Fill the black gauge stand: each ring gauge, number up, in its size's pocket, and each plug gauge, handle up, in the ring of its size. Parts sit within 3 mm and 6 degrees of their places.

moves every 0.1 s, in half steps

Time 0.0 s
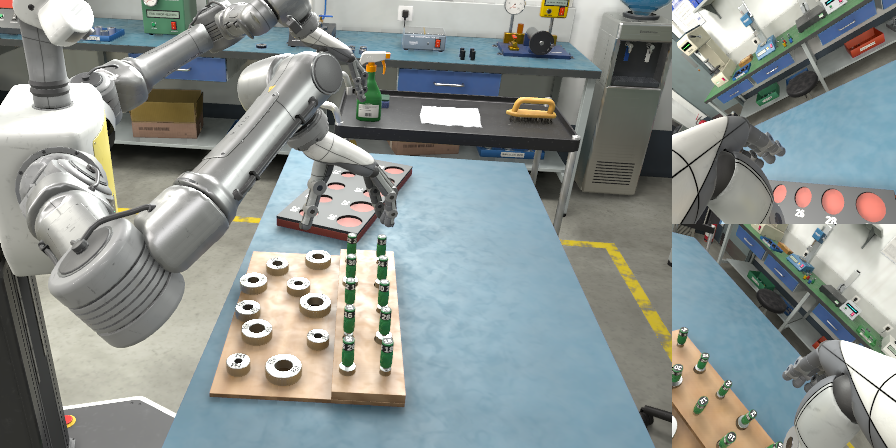C527 R510608467500600500597500525104t509490633i525612635m507613635r489613631e450589388 L504598591500600500403500475104t509510633i525388635m506387635r489387631e431575655

R497498502 L497498502
hold
Lr499511501
R497498500 Lr499545493
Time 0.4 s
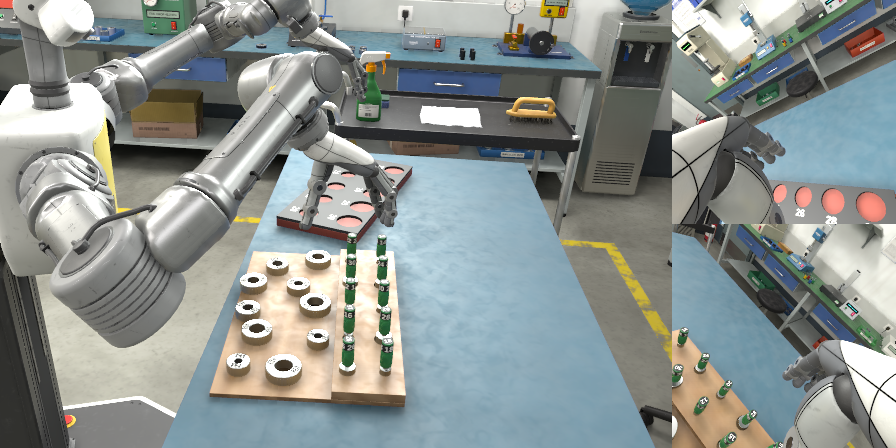C527 R509608467500600500597500525104t509490633i525612635m507613635r489613631e450589388 L504598591500600500403500475104t509510633i525388635m506387635r488395632e431575656

Li501500500r500563468
Lr501552444
Lr502523451
hold
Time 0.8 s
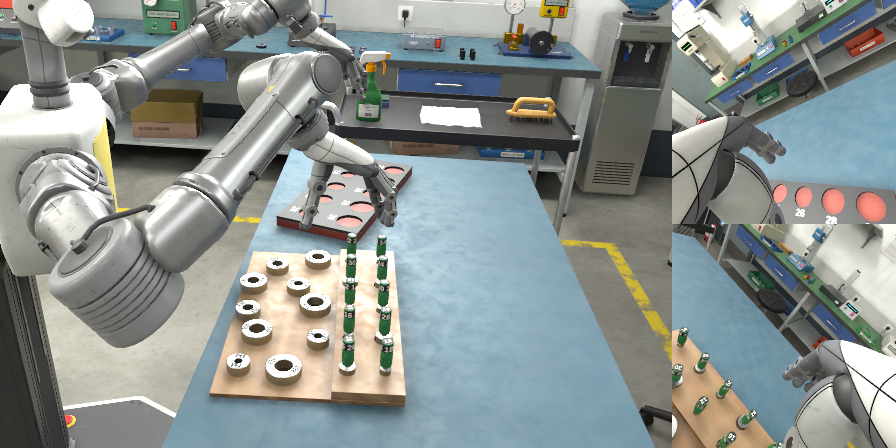C527 R509608467500600500597500525104t509490633i525612635m507613635r489613631e450589388 L504597591500600500403500475104t509510633i526388635m506387635r489457579e431575656

Lr500499492
hold
B498500495
B492499483
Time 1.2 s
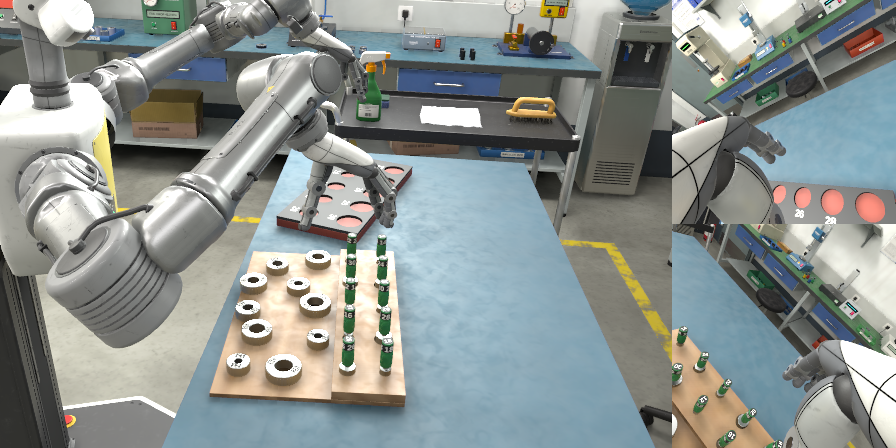C527 R509609466500600500597500524104t509490633i525612635m507613635r489613631e449589387 L505598590500600500403500475104t509510633i526388635m506387635r489456572e432575655

B485497466
B477496451
L492494493 B472496439
B468496431
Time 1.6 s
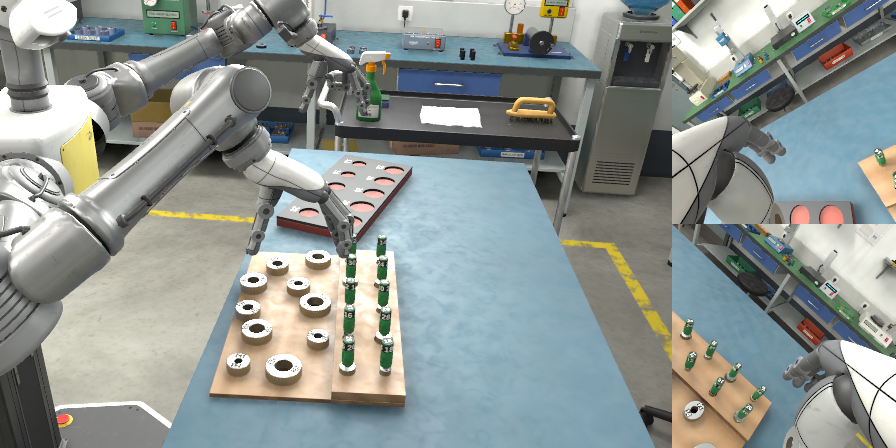C527 R493608445500600500599500512104t509490633i525612635m507613635r489613631e423589374 L504597569500600500401500488104t509510633i526388635m506387635r489456572e440575643

B467496429
B468496431
B472496437
B477497447
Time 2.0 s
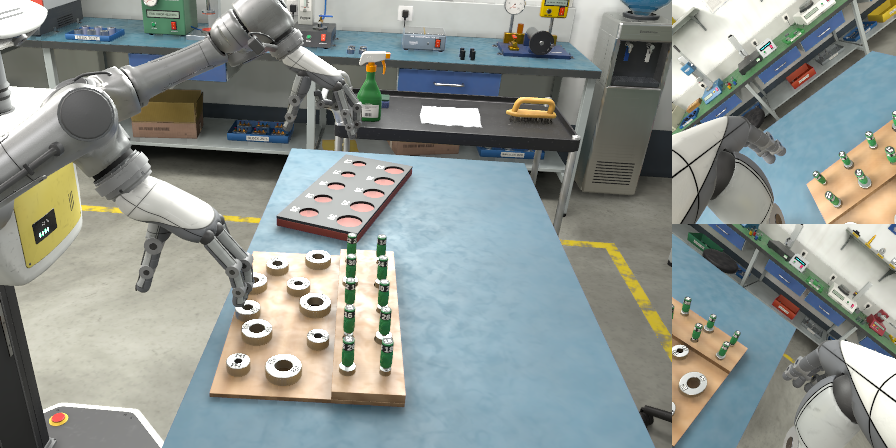C527 R459608415500600500600500491104t509490633i525612635m507613635r489613631e381589362 L497597533500600500400500509104t509510633i526388635m506387635r489456572e451575621

B483498463
B491499480
hold
hold
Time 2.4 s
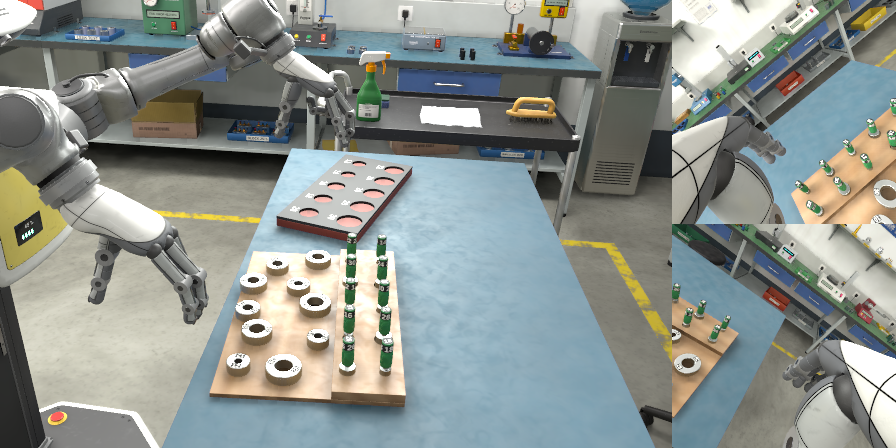C527 R451608409500600500599500485104t509490633i525612635m507613635r489613631e365590360 L495598525500600500401500515104t509510633i526388635m506387635r489456572e453575613

hold
hold
hold
hold
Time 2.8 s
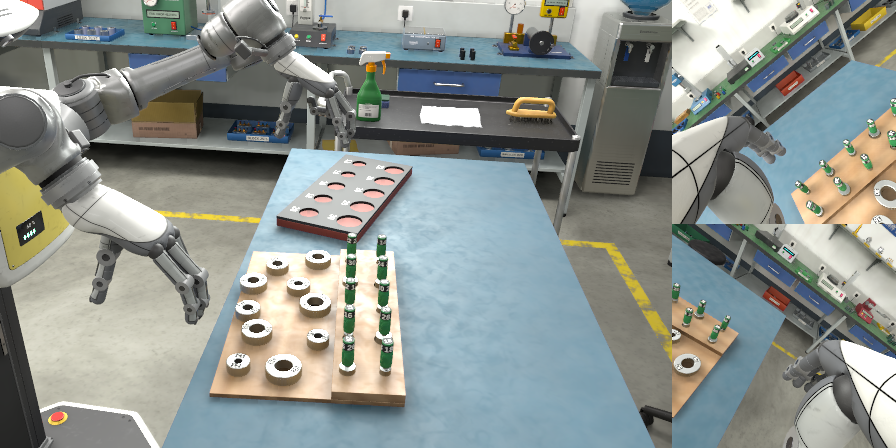C527 R451608409500600500599500485104t509490633i525612635m507613635r489613631e365589360 L495597525500600500401500515104t509510633i526388635m506387635r489456572e453575613

hold
L500502500t500498501i500501500
L496508485500502500500t501494501i500504501m500504500
L494520469500504500500t501491501i500507501m500507500
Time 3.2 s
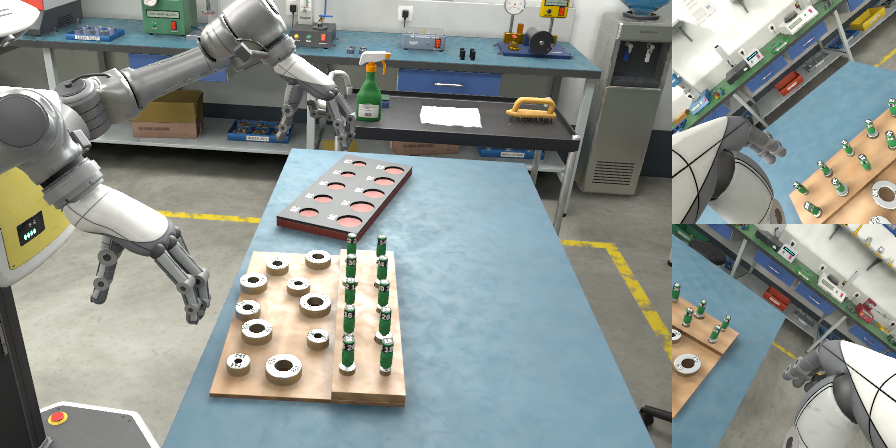C527 R451608409500600500599500485104t509490633i525612635m507613635r489613631e365589360 L495599523500600500401500515100t509507634i526391636m506390635r489456572e454575612

L492536446499508498500t502490500i500510500m500510500
L490548427499512498500i500510500m500510500
L490554417499516498500i500502499m500505500
L491558414499516498500t500503499i500502500m500504500
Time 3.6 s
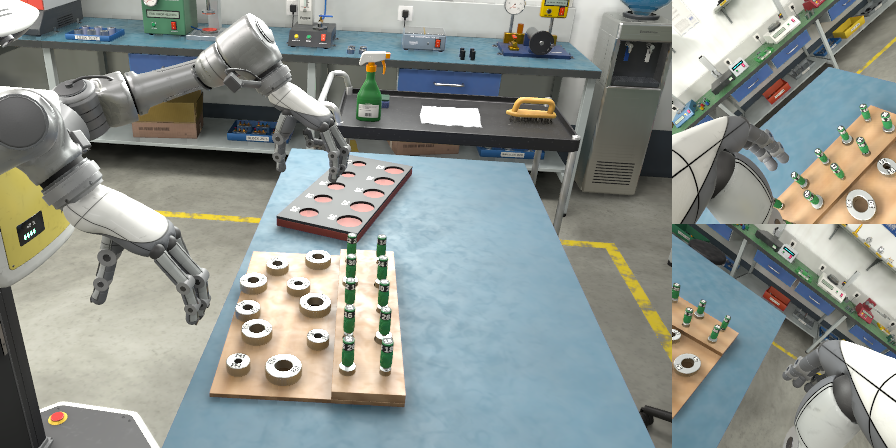C527 R451608409500600500599500485104t509490633i525612635m507613635r489613631e365589360 L493609508500600500403500524082t511498634i526400635m506400635r489456572e460580603

L489560416499516498500t500499500
L489558416499518498500t500496500
L489560416499518498500t501488500i500504500m500504500r500500498e523536438
L491560414496516498500t500499500i500501500m501500500r501500500e519534436
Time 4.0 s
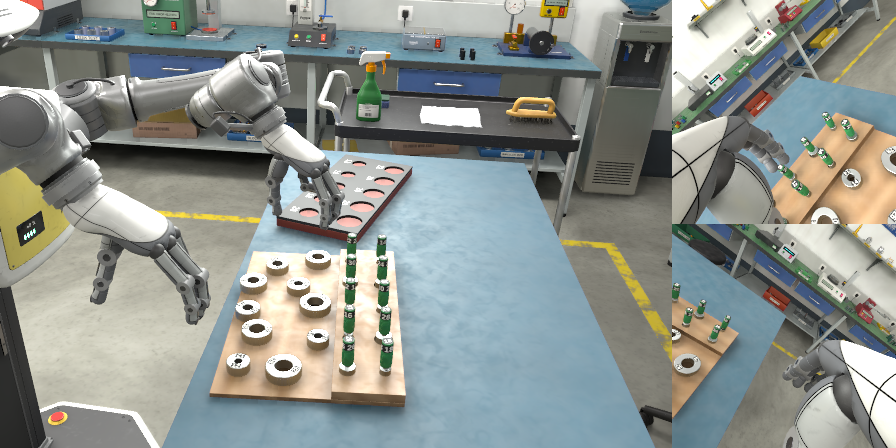C527 R451608409500600500599500485104t509490633i525612635m507613635r489613631e365589360 L491622489501600500407501536072t512492634i526403636m506404635r489456570e465587589

L489560416496516498500
L490562417499516498500m500498500r500500501
L490562417499516498500i500499500
L492564419498516497500
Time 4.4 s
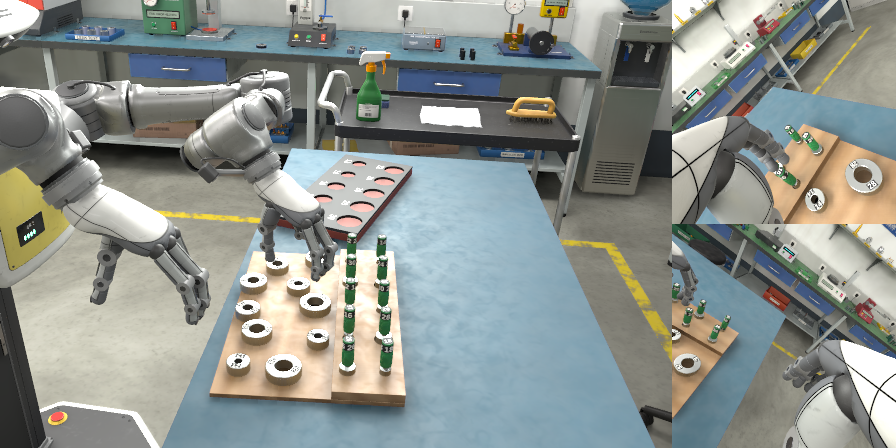C527 R451608409500600500599500485104t509490633i525612635m507613635r489613631e365589360 L489635471502600500411502546077t511496634i526402636m507402635r489456571e468595575

L490566420498516497500
L491568424498516497500
L492572429497516500500
L493572438497514500500e496544451
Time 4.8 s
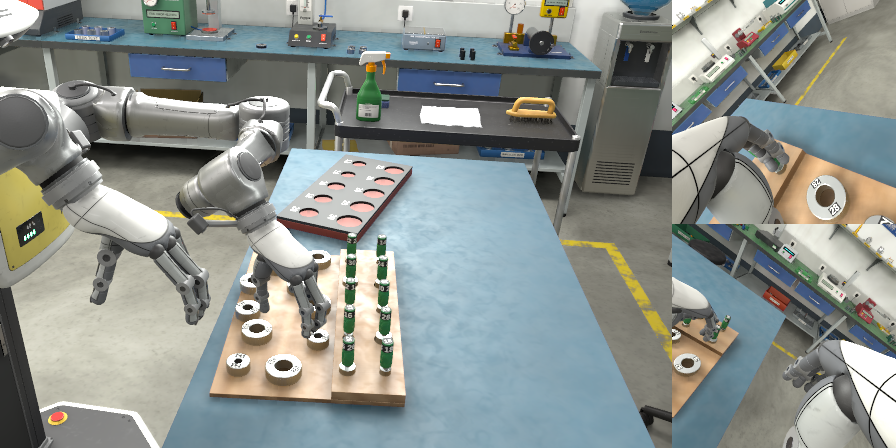C527 R451608409500600500599500485104t509490633i525612635m507613635r489613631e366589360 L488650455502600499417502556077t511496634i526402636m507402635r489456571e469605562

L496560458
L498544477498504497500
L498524494
hold
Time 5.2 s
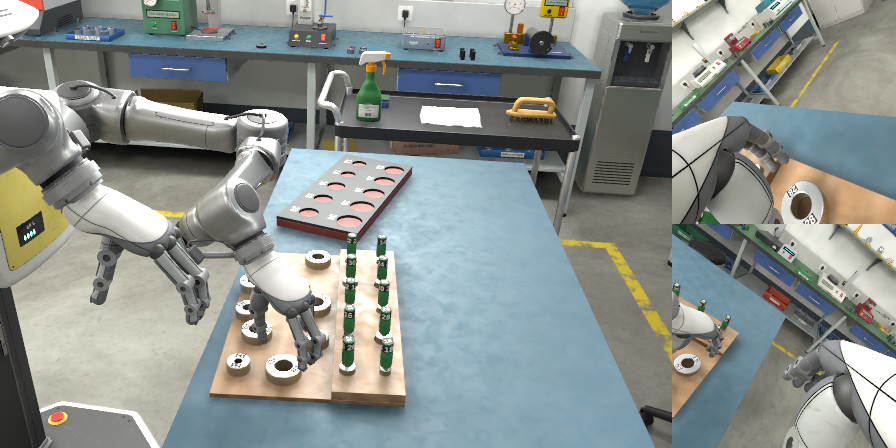C527 R451608409500600500599500485104t509490633i525612635m507613635r489613631e366589360 L487658450503600498419504559077t511496634i526402636m507402635r489456571e468611556

hold
L500498503
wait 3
L497496502
hold
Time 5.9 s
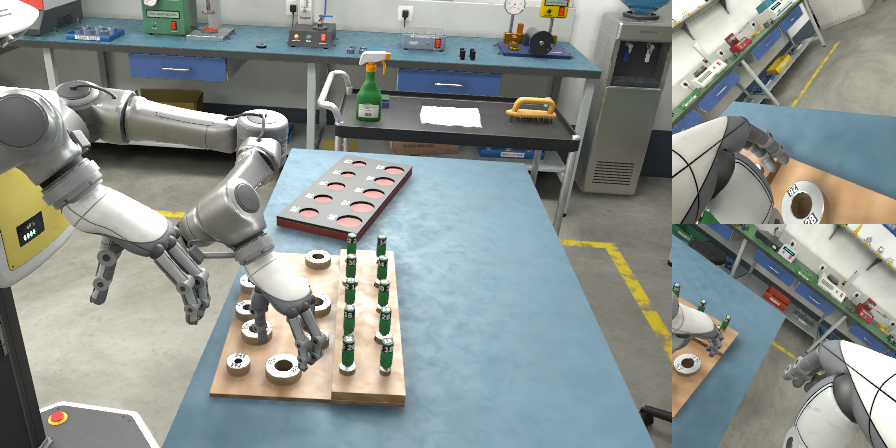C527 R451608409500600500599500485104t509490633i525612635m507613635r489613631e365589360 L487658450503600498419504559077t511496634i526402636m507402635r489456571e468611557

hold
hold
L498512504t500497500i500502500m500504500
L498526504t501494500i500506500m500507500
L498532504t501491500i500509500m500510500
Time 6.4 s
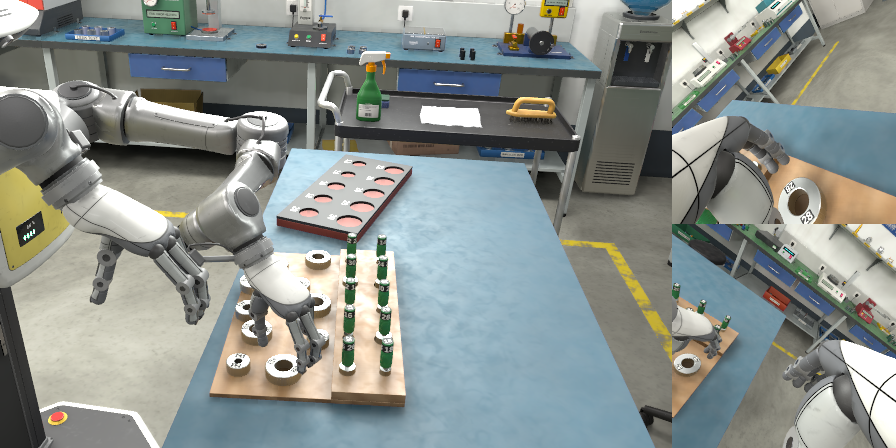C527 R451608409500600500599500485104t509490633i525612635m507613635r489613631e366589360 L487661451503600498419504559072t511493634i526405636m507406635r489456571e468613557

L500530503t502490500i500510500m500510500
L498526501t502490500i500510500m500510500
L498518501t500497500i500504500m500505500
L497508502t500502500m500499500
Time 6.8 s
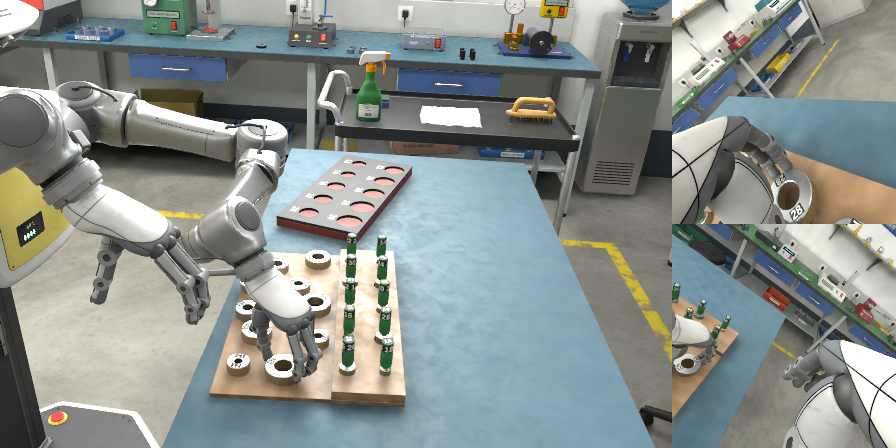C527 R451608409500600500599500485104t509490633i525612635m507613635r489613631e366589360 L487666450503600498419504559053t513484634i526415636m507416636r489456571e467617557

Lt500497500i500501500m500501500r500500499
Lt500492499i499504499m500504499r500500497
Lt501489499i499506499m500506499
Lt500490499r500500497
